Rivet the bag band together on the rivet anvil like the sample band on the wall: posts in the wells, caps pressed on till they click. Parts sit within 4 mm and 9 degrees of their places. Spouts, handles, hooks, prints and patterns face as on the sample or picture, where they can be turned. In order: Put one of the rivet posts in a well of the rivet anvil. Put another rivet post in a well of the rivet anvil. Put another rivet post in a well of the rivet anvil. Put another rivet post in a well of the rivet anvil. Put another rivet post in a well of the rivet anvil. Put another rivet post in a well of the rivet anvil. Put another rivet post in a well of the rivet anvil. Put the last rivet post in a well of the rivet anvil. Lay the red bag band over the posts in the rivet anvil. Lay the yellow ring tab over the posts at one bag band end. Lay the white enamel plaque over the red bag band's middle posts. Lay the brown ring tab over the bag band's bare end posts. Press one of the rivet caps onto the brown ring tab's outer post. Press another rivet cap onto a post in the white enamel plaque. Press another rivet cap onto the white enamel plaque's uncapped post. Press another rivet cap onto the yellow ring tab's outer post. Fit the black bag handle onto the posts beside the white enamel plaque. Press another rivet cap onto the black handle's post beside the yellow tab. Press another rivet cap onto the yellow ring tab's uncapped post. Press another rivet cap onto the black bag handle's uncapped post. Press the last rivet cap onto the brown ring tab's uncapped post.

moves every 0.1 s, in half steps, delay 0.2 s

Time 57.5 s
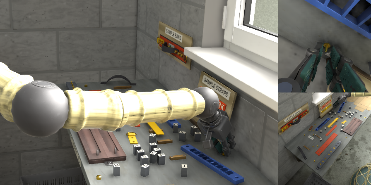C519 R573647558544577546428499569018e453583461

R500492500
hold
hold
R498498501500500500482
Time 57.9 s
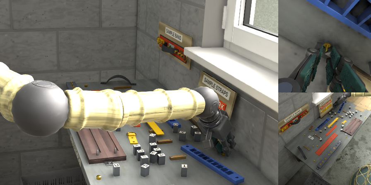C519 R573646558544577546428499569018e453583461

hold
hold
hold
R500498500
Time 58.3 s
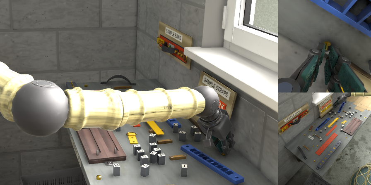C519 R573646558544577546428499569004e453583461

hold
hold
hold
R492482496
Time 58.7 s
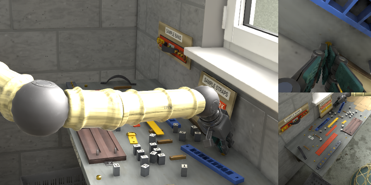C519 R573646557544577546428499569003e453583461

R481462491
R457446494500504500500e472488471
R433442505500508500500e460488460
R419462530500508500500
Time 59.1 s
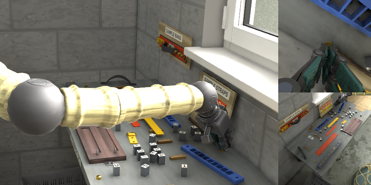C519 R571641556544577546428499570003e451582459

R412482556500510500500
R413498571498510501500
R412498573498510501500
R413500571500510500500e505508507
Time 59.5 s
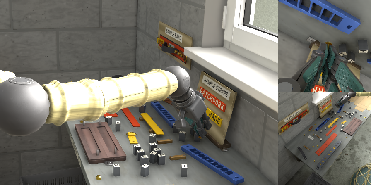C519 R551634566548577542435500576003e445579452

R414500572501510502500
R416502571501508502500
R414500572500508500500
R412498573498510501500
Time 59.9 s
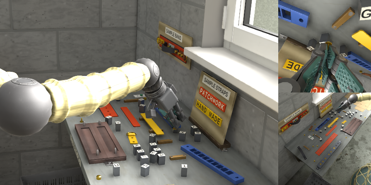C519 R535634580551577539440499580003e446580454

R413498571498510501500
R414500572500510500500
R416500571500510500500e543516548
R416500571498510501500e549518556
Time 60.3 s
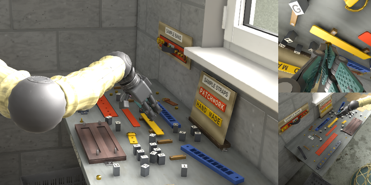C519 R516634595554577535446500584003e452581459

R416500571498510501500e554514570
R414498572500510500500e555514579
R413500571500510500500e555518586
R413500571500510500500e557514599
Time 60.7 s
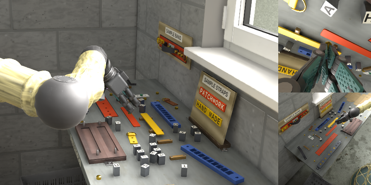C519 R495634613557577530454499589003e465585476

R414502572498510501500e558518611
R416500571498510501500e554520619
R413500571498512501500e552518630
R413500571500512500500e545518637
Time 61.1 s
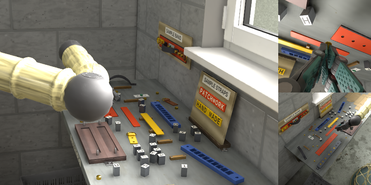C519 R479634626558577526460499592003e474587492

R416500571500510500500e538498645
R416502571500510500500e534456654
R421504565497510500500e529424650
R439510550e515430619
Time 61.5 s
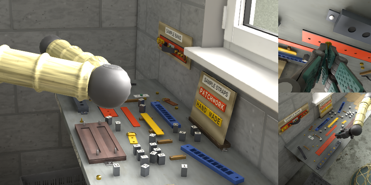C519 R458634644561577521469499595003e486587530

R463516531498504501500e505452577
R484512511e501474536
R495504503
hold
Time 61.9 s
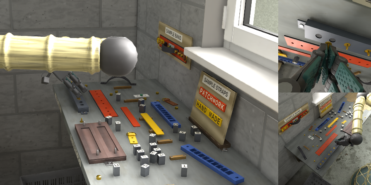C519 R449637651562576518472500596003e488576548

hold
hold
hold
R500486503e501466504
R501478504503500500500e497442507
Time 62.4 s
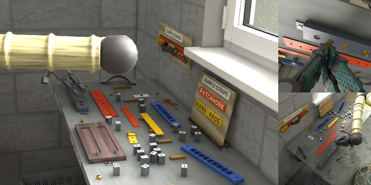C519 R449637652561577518472500596004e488575549

R500492507e497466507
R501516509e500502507
R505516507
hold
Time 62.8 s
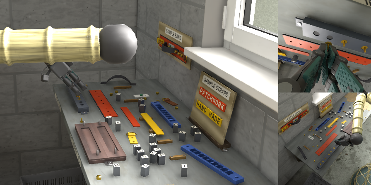C519 R449635653561577519472498596004e488568550

hold
hold
hold
R498500501
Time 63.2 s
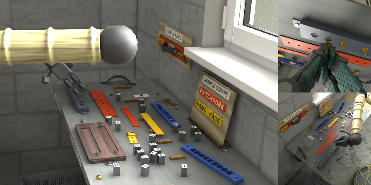C519 R449637653561577519472498596004e488569551

R501502502
R507506503
R511508505
R509510503
R506512501
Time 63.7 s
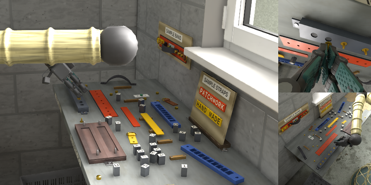C519 R450637654561577519472498596004e488569551

R503512500
R500510500502500499500
R498510501
R498508501
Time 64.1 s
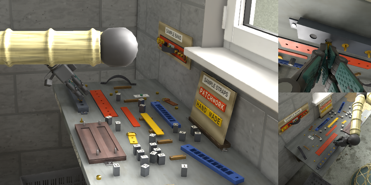C519 R451640654561577519472498596004e488571551

R500502500
hold
hold
hold
